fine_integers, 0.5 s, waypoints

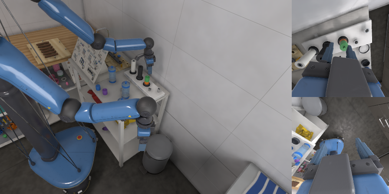R 591 -300 240, 0 0 -100, 0 -100 0, 94. L 669 321 154, 14 2 -99, 15 -99 0, 43. Base. Camera 523 -698 931, 10 69 -72, 99 -4 11
59110,-30048,24012,-31410,1,-1,9400,66938,32126,15428,-31163,-2383,-2251,4343,0,0,0

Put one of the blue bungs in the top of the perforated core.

59167,-29986,23994,-31417,1,4,9400,64935,43031,14794,-30614,-5220,-2340,4342,11,-11,-2
